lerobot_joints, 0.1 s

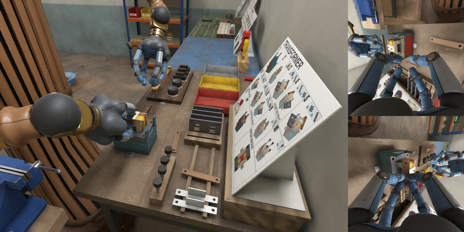R joints 87 50 -108 121 93 -70 -18, 468 -128 152, -6 79 -61, 67 49 56, 18, tips 0 -19 178, 19 2 179, 3 18 178, -19 -3 179. L joints 77 74 -117 134 82 -42 12, 447 102 185, 6 -70 -71, -75 43 -50, 35, tips 0 28 179, 28 0 178, 0 -28 179, -27 0 179. Torso joints 471. Base. Camera 788 -573 542, -27 77 -58, 95 32 0
{"right_j1.pos": 87.4, "right_j2.pos": 50.3, "right_j3.pos": -107.8, "right_j4.pos": 120.8, "right_j5.pos": 92.6, "right_j6.pos": -69.6, "right_j7.pos": -18.4, "right_grip.pos": 9, "right_thumb_x.pos": 0.0, "right_thumb_y.pos": -19.1, "right_thumb_z.pos": 178.3, "right_index_x.pos": 18.5, "right_index_y.pos": 2.5, "right_index_z.pos": 178.7, "right_middle_x.pos": 2.6, "right_middle_y.pos": 18.1, "right_middle_z.pos": 178.4, "right_ring_x.pos": -19.0, "right_ring_y.pos": -3.2, "right_ring_z.pos": 178.5, "left_j1.pos": 77.0, "left_j2.pos": 74.5, "left_j3.pos": -117.3, "left_j4.pos": 134.4, "left_j5.pos": 82.5, "left_j6.pos": -42.1, "left_j7.pos": 12.0, "left_grip.pos": 18, "left_thumb_x.pos": 0.0, "left_thumb_y.pos": 27.5, "left_thumb_z.pos": 178.7, "left_index_x.pos": 27.7, "left_index_y.pos": 0.1, "left_index_z.pos": 178.4, "left_middle_x.pos": 0.0, "left_middle_y.pos": -27.5, "left_middle_z.pos": 178.8, "left_ring_x.pos": -27.3, "left_ring_y.pos": -0.2, "left_ring_z.pos": 178.9, "t1.pos": 470.7, "forward.pos": 0.0, "left.pos": 0.0, "turn_left.pos": 0.0}

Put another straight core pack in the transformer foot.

{"right_j1.pos": 87.3, "right_j2.pos": 50.1, "right_j3.pos": -108.2, "right_j4.pos": 120.2, "right_j5.pos": 92.7, "right_j6.pos": -69.7, "right_j7.pos": -18.9, "right_grip.pos": 2, "right_thumb_x.pos": 0.0, "right_thumb_y.pos": -15.5, "right_thumb_z.pos": 176.0, "right_index_x.pos": 12.2, "right_index_y.pos": -0.4, "right_index_z.pos": 175.3, "right_middle_x.pos": -0.5, "right_middle_y.pos": 11.5, "right_middle_z.pos": 175.2, "right_ring_x.pos": -11.6, "right_ring_y.pos": 0.1, "right_ring_z.pos": 174.7, "left_j1.pos": 77.0, "left_j2.pos": 74.4, "left_j3.pos": -117.4, "left_j4.pos": 134.4, "left_j5.pos": 82.5, "left_j6.pos": -42.1, "left_j7.pos": 12.0, "left_grip.pos": 18, "left_thumb_x.pos": 0.0, "left_thumb_y.pos": 27.0, "left_thumb_z.pos": 179.0, "left_index_x.pos": 27.9, "left_index_y.pos": 0.2, "left_index_z.pos": 178.5, "left_middle_x.pos": 0.1, "left_middle_y.pos": -28.2, "left_middle_z.pos": 178.7, "left_ring_x.pos": -27.0, "left_ring_y.pos": -0.3, "left_ring_z.pos": 178.3, "t1.pos": 470.8, "forward.pos": 0.1, "left.pos": 0.0, "turn_left.pos": 0.0}
